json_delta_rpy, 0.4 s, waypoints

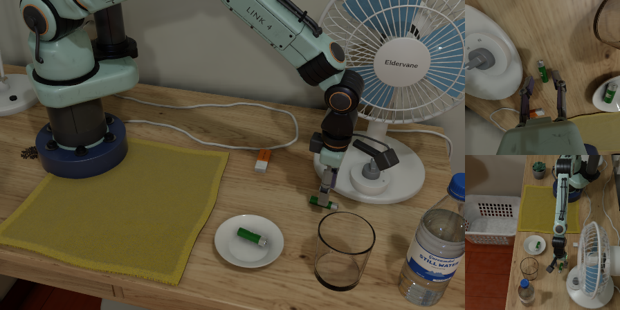R 362 314 47, -5 8 -100, 56 -82 -9, 34. Camera 776 -133 582, -67 41 -62, 51 86 2

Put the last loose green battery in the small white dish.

{"arm": {"position": {"x": -0.9, "y": 2.3, "z": -26.2}}}
